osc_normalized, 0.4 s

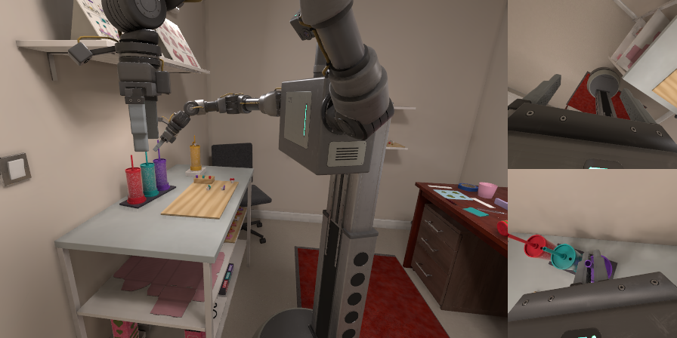R 675 -608 1088, 67 -2 -74, -2 -100 0, 7. L 547 320 1300, 0 0 -100, 0 -100 0, 110. Base. Camera 461 806 1380, -21 -93 -28, -98 22 2

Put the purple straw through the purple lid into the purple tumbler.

[-0.003, 0.000, -0.183, 0.000, 0.000, 0.000, 0.89, 0.000, 0.000, 0.000, 0.000, 0.000, 0.000, -1.00, 0.000, 0.000, 0.000]
